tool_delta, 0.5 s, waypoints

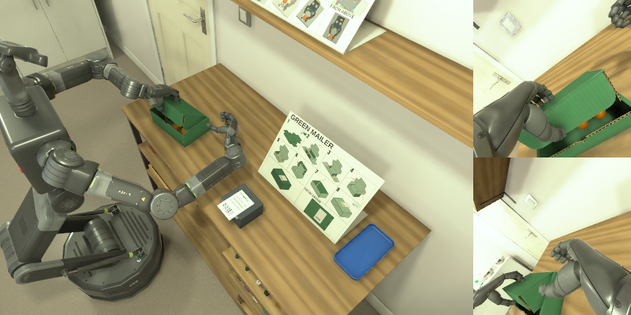R -86 931 955, -75 14 64, 65 0 76, 63, tips 15 8 125, 21 86 125, 4 85 125, -12 85 122, -28 88 109. L -298 979 1097, 15 98 14, -71 21 -67, 65, tips 16 -5 124, 21 -85 126, 4 -85 125, -13 -83 121, -27 -82 109. Base. Camera 1932, 0 78 63, 100 0 0

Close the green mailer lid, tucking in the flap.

R500501498500500500501t500500500i500500500m501500500r500500500l500500500 L505515525527503509485t499491500i500504500m500502500r500500500 B500500500
